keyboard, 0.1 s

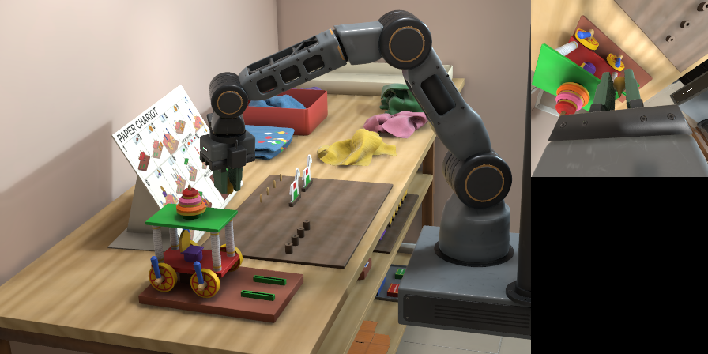R -107 616 1633, -8 99 13, 87 0 50, 19. Base. Camera 815, -2 35 94, 100 5 0

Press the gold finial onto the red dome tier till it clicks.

> a9 r15 s12 x19
